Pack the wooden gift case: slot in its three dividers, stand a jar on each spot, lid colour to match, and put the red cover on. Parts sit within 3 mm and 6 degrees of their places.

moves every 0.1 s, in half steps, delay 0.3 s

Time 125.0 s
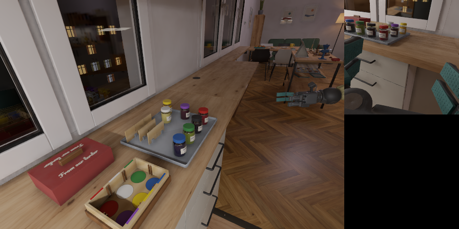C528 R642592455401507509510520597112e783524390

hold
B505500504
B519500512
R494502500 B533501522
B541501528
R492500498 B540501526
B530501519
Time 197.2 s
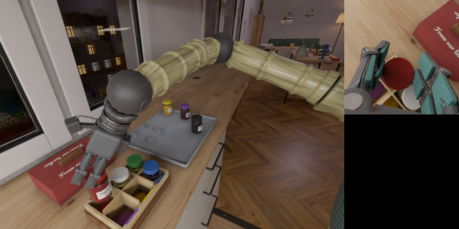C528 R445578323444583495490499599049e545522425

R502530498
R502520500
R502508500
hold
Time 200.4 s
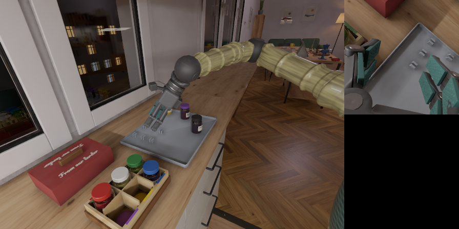C528 R480577394443582506510499600074e604530469

R549500595500510500500
R547498593502508500500
R547500595502510500500
R547504595500510500500
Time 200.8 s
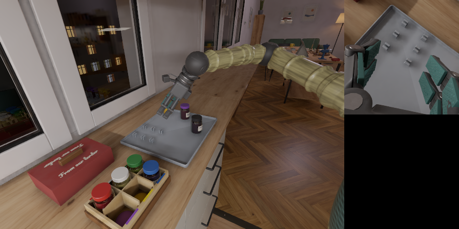C528 R491577416444582510516500599074e625536475

R547504595500508500500
R549506593502508500500
R547510587502508500500
R541514580500506500500
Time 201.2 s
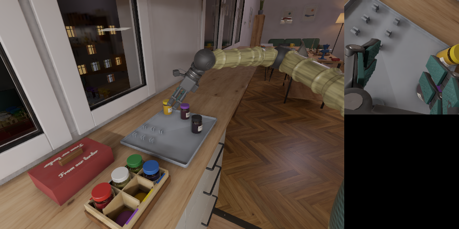C528 R501578437444582513523499597074e644542477

R527516555
R516516529
R505510510
hold
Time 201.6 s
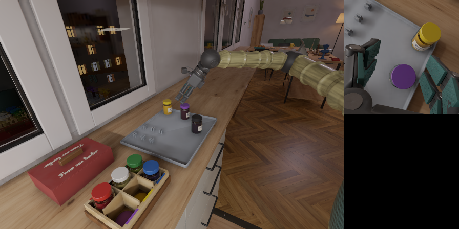C528 R510581455445582515526500596074e657548477

hold
hold
hold
hold
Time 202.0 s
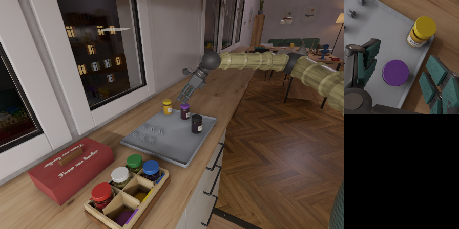C528 R510582456445582516526499596074e658549477

hold
R500498496
hold
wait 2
R498508498
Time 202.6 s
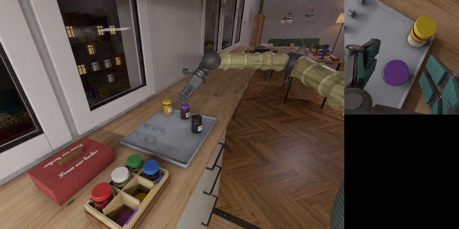C528 R510582456445582516526499596074e658549477

R496518498500500500489
R496528500
R498534500
R500528498
R500518498
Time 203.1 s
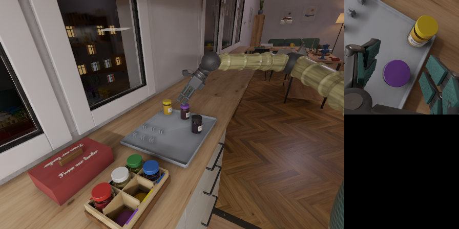C528 R510585456445582516526499596070e658549477

hold
hold
R500500498502500500471
hold
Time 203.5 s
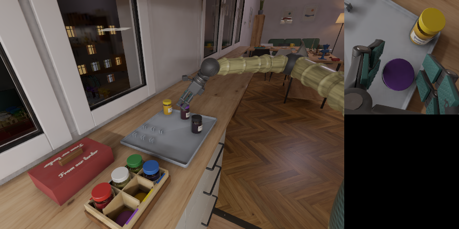C528 R510590456445582516526499596063e658550477

hold
hold
hold
hold
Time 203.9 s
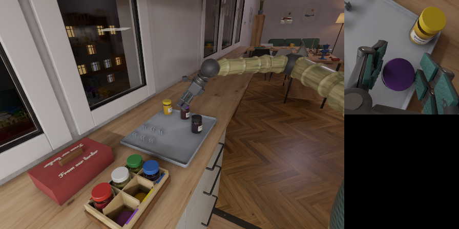C528 R509591456445582516526498596049e658550477

R500488498
R498478492
R490468471e478492501
R481464445e462484502
R472464421e448476503
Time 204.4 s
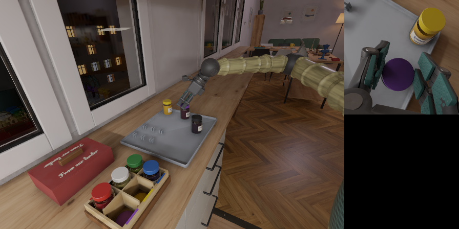C528 R509589455445582516526499596049e658549477

R465464408500500500500e434470502
R464468402
R462470400
R462472400
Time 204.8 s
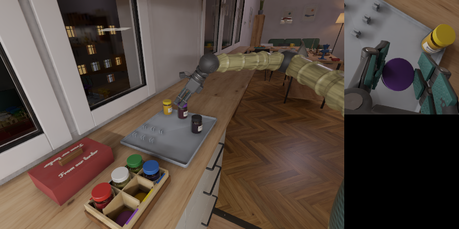C528 R504581440445582517527498596049e646545477

R464474400
R464474402e415466485
R464474400
R462478400
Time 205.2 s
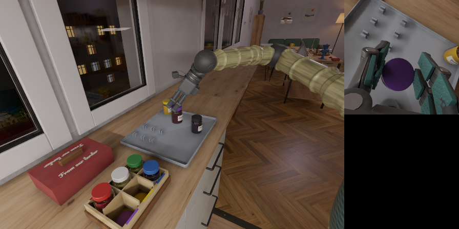C528 R496576418445582517527498596049e628535475

R462476398
R464476398e408464465
R464478400
R462482402
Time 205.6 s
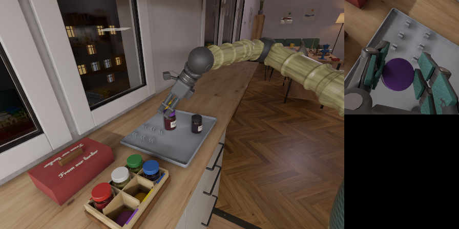C528 R488571396445582517527498596049e608526469

R462480400
R464480398e413468445
R464482398498498500500e415474441
R464486400e416476437
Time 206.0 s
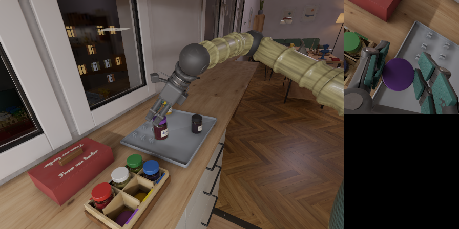C528 R480567373445582517527498596049e587518458

R462486402500500500500
R464486400
R464488398
R464490398e427484422
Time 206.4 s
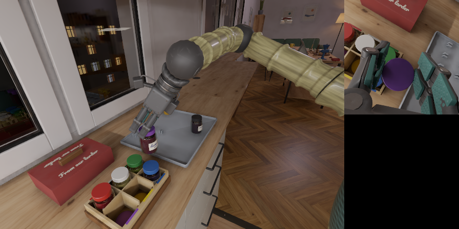C528 R472564351445582516527499596049e568512444

R462496400e429490422
R465504406e436494424
R471510415
R481516445
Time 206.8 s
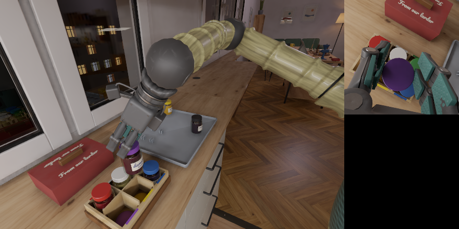C528 R464562328446582516527498596049e552508426

R490518472
R498512492
hold
hold
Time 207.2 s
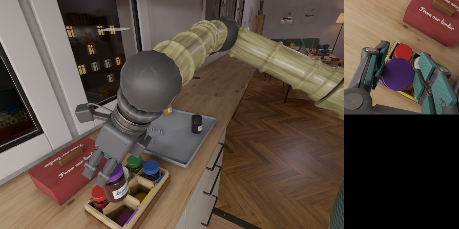C528 R460566315445582516527498596049e543508414

hold
hold
R502498502
R502498502
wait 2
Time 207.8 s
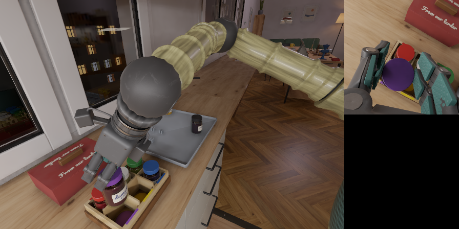C528 R459566315445582516526499596049e543508415

hold
R502510500
R502524500
R502542500
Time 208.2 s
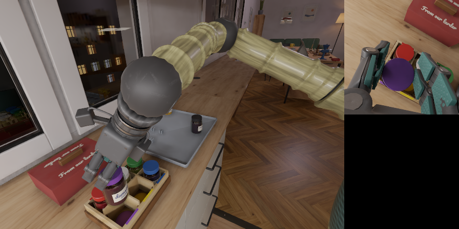C528 R460566315445582516526499596049e543508415

R502554500
R502564498
R500564498
R500556500e486534501
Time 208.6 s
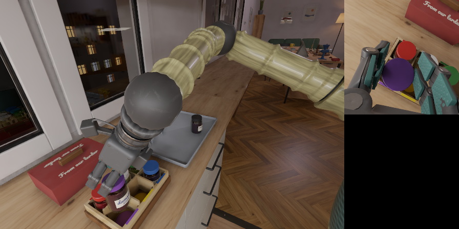C528 R460575316445582516526499596049e542512415

R502544500
R502530500
R502518500
R502508498
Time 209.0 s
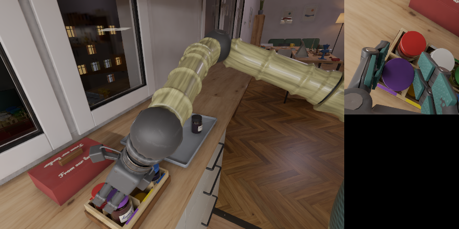C528 R460588316445582516526499596049e539519415

hold
hold
hold
R500502500500500500510
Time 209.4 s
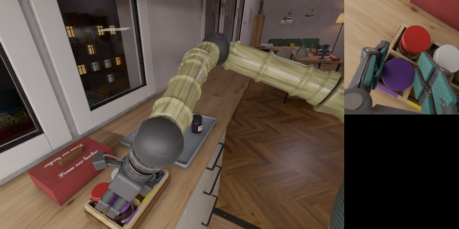C528 R460590315445582516526499596049e538520415

R500502500500500500508
hold
hold
R500492500
R500480500
